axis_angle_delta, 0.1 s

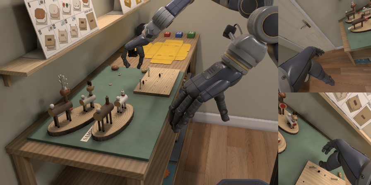R 562 -199 139, 6 -1 -100, 97 -24 6, 32, tips 15 23 125, 24 71 125, 6 70 125, -10 40 66, -21 39 60. L 374 380 234, 0 0 -100, -99 -17 0, 96, tips 15 12 123, 21 -106 124, 4 -106 125, -13 -107 122, -28 -104 102. Base. Camera 475 897 565, 5 -89 -45, -100 -4 -3

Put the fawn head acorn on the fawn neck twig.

right position: -0.5 -2.8 0.0; rotation: -0.01 0.03 -1.00 8.9; gripper: 3.2; thumb: 0.0 0.0 0.0; index: 0.0 0.0 0.1; middle: 0.0 -0.1 0.0; ring: 0.0 0.0 0.0; little: 0.0 0.0 0.0
left position: 0.0 0.0 0.0
base: 0.0 0.0 0.0
